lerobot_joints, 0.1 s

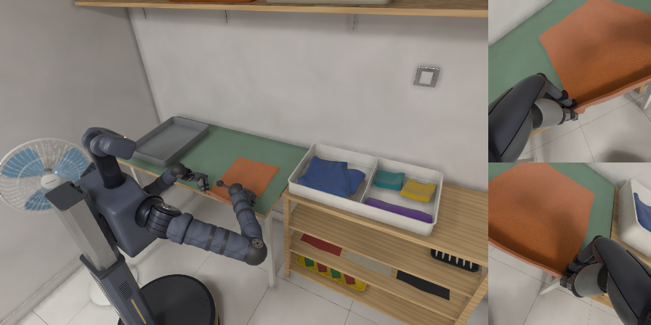R joints 47 59 -60 120 47 -64 56, 500 -201 800, -5 16 -99, 99 11 -3, 0, tips 15 38 125, 18 51 126, 4 49 127, -13 47 122, -27 49 110. L joints 26 12 -41 121 5 -103 55, 470 37 799, -2 -17 -99, -99 -12 4, 0, tips 15 -44 125, 25 -53 127, 3 -50 127, -13 -47 122, -28 -49 110. Torso joints 597. Base. Camera -283 -960 1880, 59 54 -60, 62 -78 -9
{"right_j1.pos": 47.4, "right_j2.pos": 59.3, "right_j3.pos": -59.5, "right_j4.pos": 120.0, "right_j5.pos": 46.8, "right_j6.pos": -64.2, "right_j7.pos": 55.6, "right_grip.pos": 0, "right_thumb_x.pos": 15.1, "right_thumb_y.pos": 37.6, "right_thumb_z.pos": 125.0, "right_index_x.pos": 18.3, "right_index_y.pos": 50.8, "right_index_z.pos": 125.6, "right_middle_x.pos": 4.0, "right_middle_y.pos": 48.8, "right_middle_z.pos": 126.7, "right_ring_x.pos": -12.7, "right_ring_y.pos": 47.3, "right_ring_z.pos": 121.7, "right_little_x.pos": -27.4, "right_little_y.pos": 49.1, "right_little_z.pos": 109.6, "left_j1.pos": 25.8, "left_j2.pos": 11.8, "left_j3.pos": -41.1, "left_j4.pos": 120.8, "left_j5.pos": 5.2, "left_j6.pos": -103.1, "left_j7.pos": 55.2, "left_grip.pos": 0, "left_thumb_x.pos": 14.7, "left_thumb_y.pos": -43.5, "left_thumb_z.pos": 125.5, "left_index_x.pos": 24.9, "left_index_y.pos": -52.9, "left_index_z.pos": 126.5, "left_middle_x.pos": 2.5, "left_middle_y.pos": -49.9, "left_middle_z.pos": 127.0, "left_ring_x.pos": -12.7, "left_ring_y.pos": -46.8, "left_ring_z.pos": 122.0, "left_little_x.pos": -27.6, "left_little_y.pos": -48.6, "left_little_z.pos": 109.6, "t1.pos": 597.1, "forward.pos": 0.0, "left.pos": 0.0, "turn_left.pos": 0.0}

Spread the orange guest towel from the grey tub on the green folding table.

{"right_j1.pos": 51.9, "right_j2.pos": 55.4, "right_j3.pos": -60.3, "right_j4.pos": 114.3, "right_j5.pos": 55.0, "right_j6.pos": -71.1, "right_j7.pos": 51.3, "right_grip.pos": 1, "right_thumb_x.pos": 17.4, "right_thumb_y.pos": 59.9, "right_thumb_z.pos": 116.4, "right_index_x.pos": 19.2, "right_index_y.pos": 37.2, "right_index_z.pos": 120.6, "right_middle_x.pos": 4.8, "right_middle_y.pos": 40.8, "right_middle_z.pos": 122.5, "right_ring_x.pos": -12.7, "right_ring_y.pos": 48.0, "right_ring_z.pos": 121.7, "right_little_x.pos": -27.4, "right_little_y.pos": 49.1, "right_little_z.pos": 109.6, "left_j1.pos": 30.8, "left_j2.pos": 12.1, "left_j3.pos": -40.1, "left_j4.pos": 115.9, "left_j5.pos": 14.8, "left_j6.pos": -106.8, "left_j7.pos": 57.0, "left_grip.pos": 0, "left_thumb_x.pos": 17.3, "left_thumb_y.pos": -67.8, "left_thumb_z.pos": 115.5, "left_index_x.pos": 20.0, "left_index_y.pos": -37.3, "left_index_z.pos": 120.3, "left_middle_x.pos": 4.5, "left_middle_y.pos": -41.4, "left_middle_z.pos": 122.3, "left_ring_x.pos": -12.6, "left_ring_y.pos": -47.7, "left_ring_z.pos": 122.0, "left_little_x.pos": -27.6, "left_little_y.pos": -48.6, "left_little_z.pos": 109.5, "t1.pos": 597.7, "forward.pos": -0.2, "left.pos": 0.0, "turn_left.pos": 0.0}
